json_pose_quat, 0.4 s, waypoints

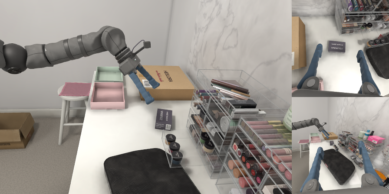R 475 -264 316, 66 74 -7, 73 -62 29, 124. L 736 281 142, 56 -39 -73, -54 -84 4, 124. Camera 434 -347 515, 35 80 -50, 93 -36 7
{"right": {"position": [0.475, -0.264, 0.316], "rotation": [0.184, -0.617, -0.394, -0.656], "gripper": 0.124}, "left": {"position": [0.736, 0.281, 0.142], "rotation": [0.120, 0.894, -0.256, 0.346], "gripper": 0.124}}

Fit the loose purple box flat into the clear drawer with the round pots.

{"right": {"rotation": [0.185, -0.616, -0.394, -0.657]}, "left": {"position": [0.759, 0.273, 0.102], "rotation": [0.079, 0.917, -0.232, 0.315]}}
